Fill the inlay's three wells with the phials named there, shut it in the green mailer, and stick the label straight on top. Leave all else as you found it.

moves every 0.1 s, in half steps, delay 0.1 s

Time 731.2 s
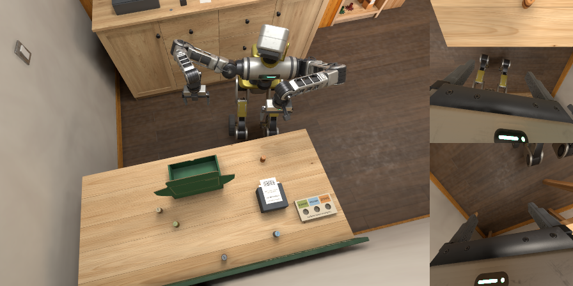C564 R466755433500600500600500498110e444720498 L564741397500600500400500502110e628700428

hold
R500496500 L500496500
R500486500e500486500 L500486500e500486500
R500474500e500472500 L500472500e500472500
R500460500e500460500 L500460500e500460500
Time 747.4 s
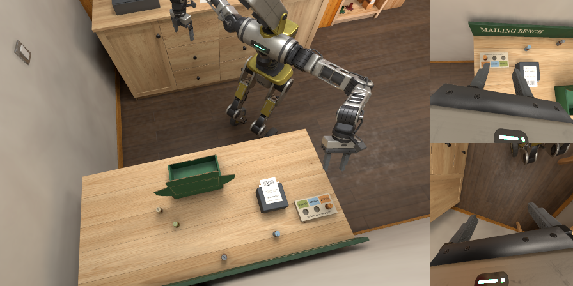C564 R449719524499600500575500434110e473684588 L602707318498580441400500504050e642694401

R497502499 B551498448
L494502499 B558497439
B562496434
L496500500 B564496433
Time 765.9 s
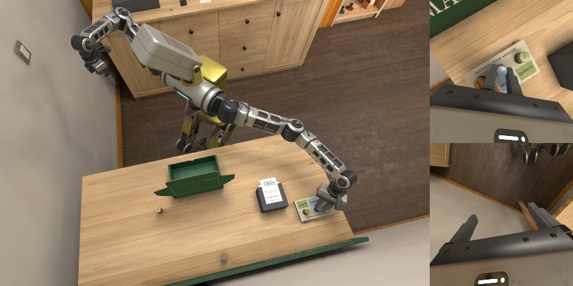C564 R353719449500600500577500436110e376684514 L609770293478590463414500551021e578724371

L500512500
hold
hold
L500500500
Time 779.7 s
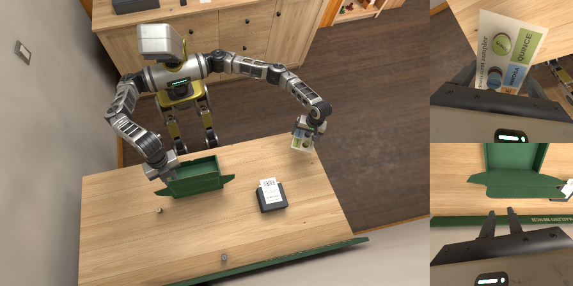C564 R450698308511597477590500545026e400680366 L595743370500600500407500536095e564705434

R503500501 B500500480
L502500503
R504500500 L502500503
hold
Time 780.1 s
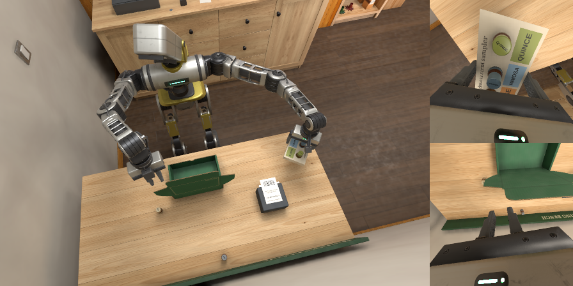C564 R440698308510597476592500538026e394680370 L589743360500600500409500542095e562705426

hold
hold
R491512496502514496500 L472502496500508500490
R483526492503530493500 L443508491500516500500
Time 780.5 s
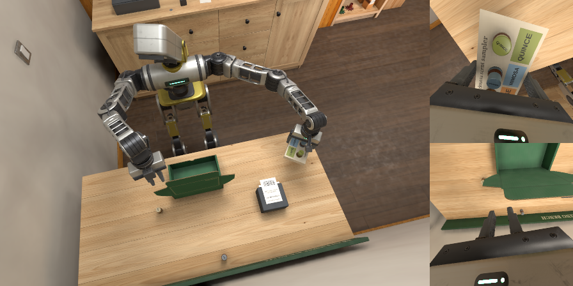C564 R440698308510597476592500539026e395680369 L589743361500600500409500542095e563705426

R473540486506544491500 L412512486500522500500
R467546485508554490500 L391514483500528500500
R467550485510558489500 L381516482500530500500
R467550488510558489500 L378516481501530502500e490506480
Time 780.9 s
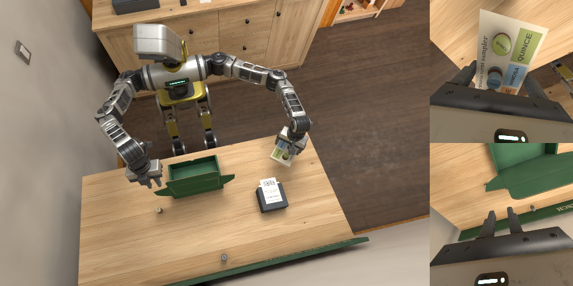C564 R435706305508597478599494510026e389684367 L572745358501600500417501556095e564708428

R469548491510558489500 L378514481501530502500e486502473
R470546493511560491500 L378514481501530502500e481504469
R472544493511560491500 L378514481500530500500
R475544497512558493500 L379512483500530500500
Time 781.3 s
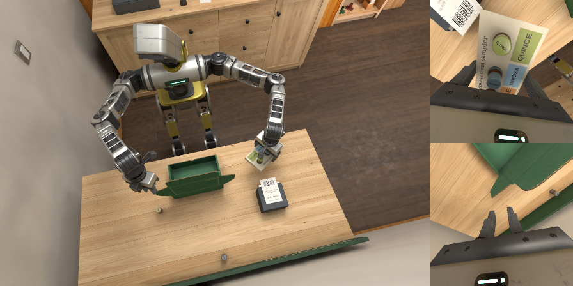C564 R429716303507598481593487466026e384690366 L546749354500600500431500573095e561709423

R476540499512558493500 L379508483500528500500
R478538502515558493500 L380508484499528503500
R479536504515558493500 L378510485499526503500e455500450
R483536506516558495500 L378508485500526500500
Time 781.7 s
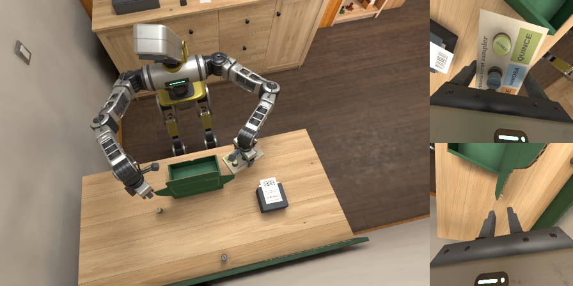C564 R423725303506599488570487429026e381695365 L521751350500600500448500586095e554711413

R486536508517558497500 L378504485500524500500
R492538510517556497500 L378506485500522500500
R501538509514544496500 L378506485500520500500
R507538507511530498500 L379508487500520500500e420496453
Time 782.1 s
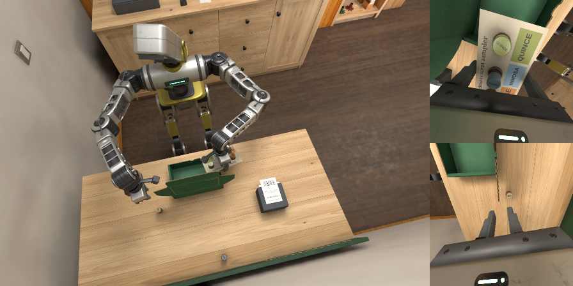C564 R421733304506600497534495406026e380698364 L495753347500600500464500593095e541711401

R508526505504514500500 L383510485498518501500e414498456
L394514481498514501500e414502463
R500500500500500500500 L424522476500510500500e430508475
L457526472500506500500e451508485
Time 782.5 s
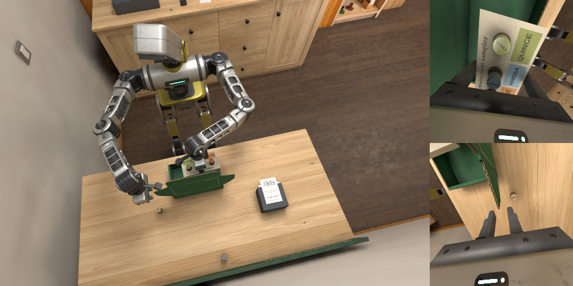C564 R422738305507600501521499402026e380701364 L470756343500600500477500597095e523711391

R501500502500500500500 L486518481e480504494
R501498502 L498506492
hold
hold
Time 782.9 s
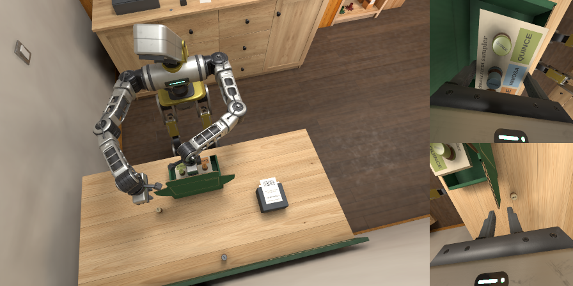C564 R422738305507600501520500402026e380701364 L464759339500600500479500598095e516712389

hold
hold
L502512485
L503528470498500501500
L501548476
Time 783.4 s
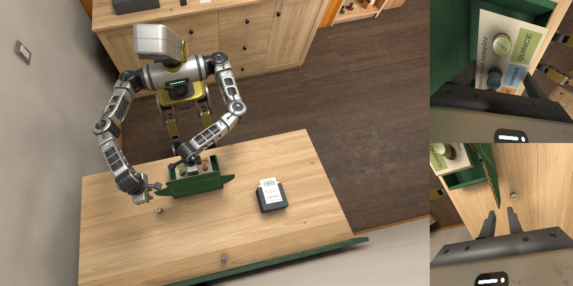C564 R422738305507600501520499402026e380701364 L465760338500600500479500598095e515713389

L500560488
R500498500 L501564497
L500562500
L500552500
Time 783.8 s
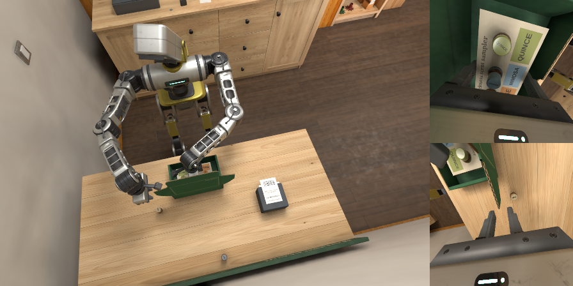C564 R422738305507600501520499402026e380701364 L465772335500600500479500598095e513719389

L500536500
L500518500
L500506500500498500510
L500500500500498500508
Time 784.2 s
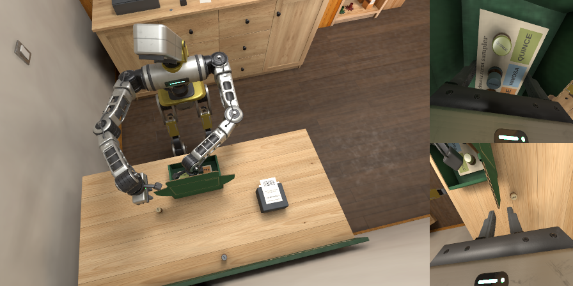C564 R422738305507600501521500402026e380701364 L465781335500600500479500598095e513723389

L500500500500500500500
hold
L500496500
L500470500
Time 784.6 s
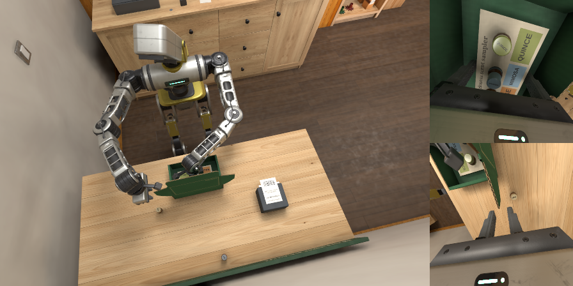C564 R422738305507600501521499402026e380701364 L465781335500600500479500598103e512723389

L500440500
L501416502e504452495
L500408504e506448499
L509412515e521454504
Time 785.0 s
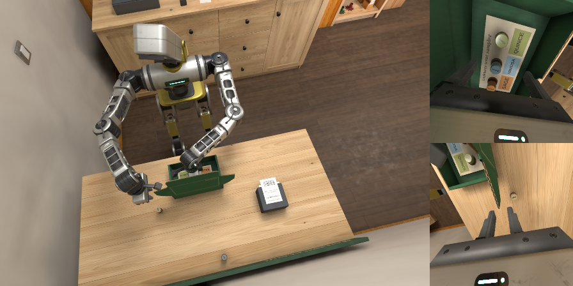C564 R422738305507600501521500402026e380701364 L465767335500600499479501598103e513718389

L527424528498500501491
L562438537496500500500
L594450538496500500480
L612460530497500502500
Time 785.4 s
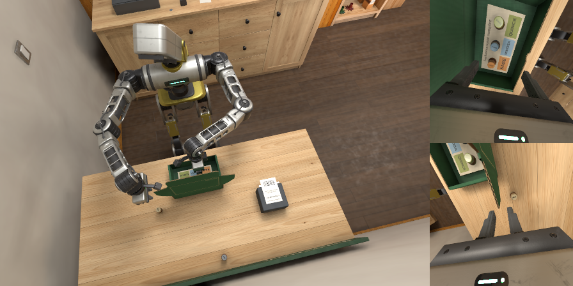C564 R422738305507600501520500402026e380701364 L474752341500600497479503598080e522710391

L619462514498498504481
L621464498500498504500e570484546
L619464483501498506478
L612460464502500508500
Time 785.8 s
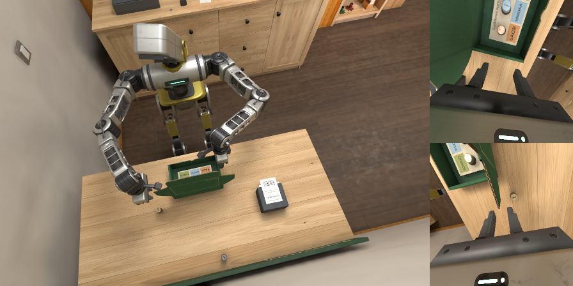C564 R422738305507600501520499402026e380701364 L499744343497600495478504597042e541707401

L599458451504500510494
L570464438502502511500
L541476433500502512500
L509500443498502508500
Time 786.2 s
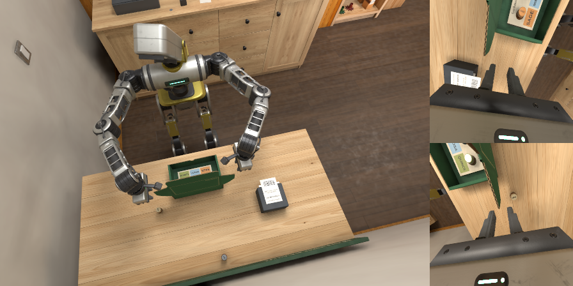C564 R422738305507600501521499402026e380701364 L517736333488599497478500598027e542703402

L489518460496502505500
L486518478
hold
L497502499500500500500
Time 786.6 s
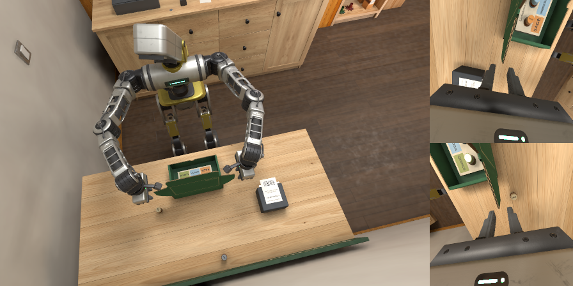C564 R422738305507600501521499402026e380701364 L517738326485599496479501598027e534703397

hold
L500500500
hold
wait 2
R524498504 L475500494
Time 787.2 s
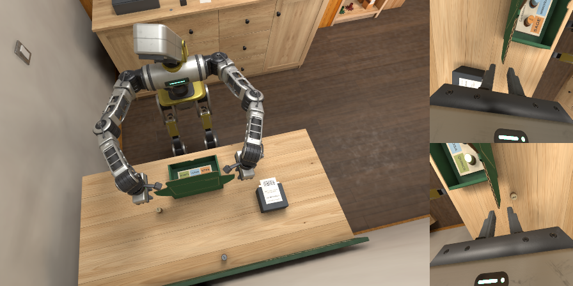C564 R422738305507600501521499402026e380701364 L517738326485599496479501598027e533703397

R547494508 L453500489
R557494512 L446500489
R550498512500500500494 L454500491502500499494
R530500507 L471500494
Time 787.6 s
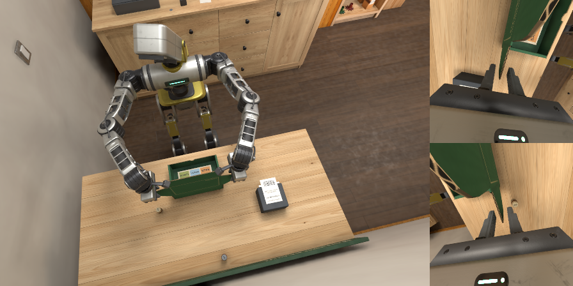C564 R431737307507600501520500402025e385700363 L508738324485599496479501598027e529703395

R510500501500500500494 L489500497500500500494
hold
R500500500500500500495 L502500499500500500495
R500500500
